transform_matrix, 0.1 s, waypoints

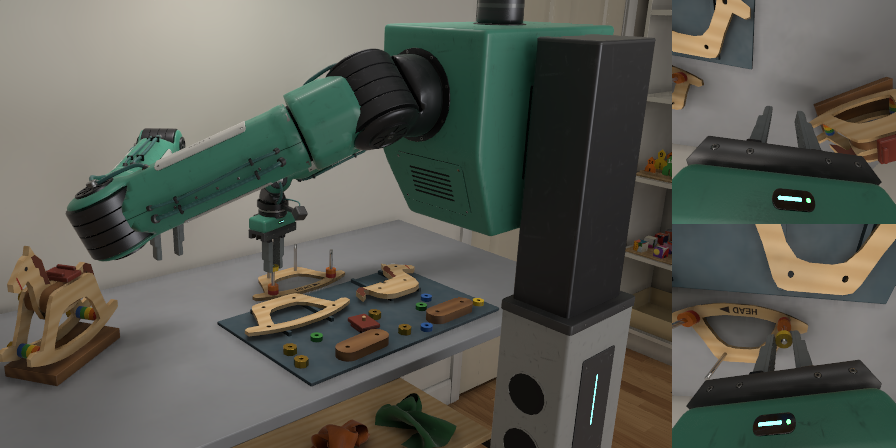R 584 66 78, 0 0 -100, -25 97 0, 24. L 561 334 176, 0 -1 -100, 1 100 -1, 34. Base. Camera -684 951 673, 73 -61 -31, -64 -77 2
right matrix: -0.967 -0.255 0.003 0.584 -0.255 0.967 0.002 0.066 -0.003 0.001 -1.000 0.078; gripper: 0.024
left matrix: -1.000 0.005 -0.002 0.561 0.005 1.000 -0.009 0.334 0.002 -0.009 -1.000 0.176; gripper: 0.034
base: 0.000 0.000 0.000

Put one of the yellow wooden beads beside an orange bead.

right matrix: -0.968 -0.249 0.008 0.585 -0.249 0.968 0.004 0.066 -0.009 0.002 -1.000 0.078; gripper: 0.014
left matrix: -1.000 0.005 -0.002 0.561 0.005 1.000 -0.008 0.334 0.002 -0.008 -1.000 0.176
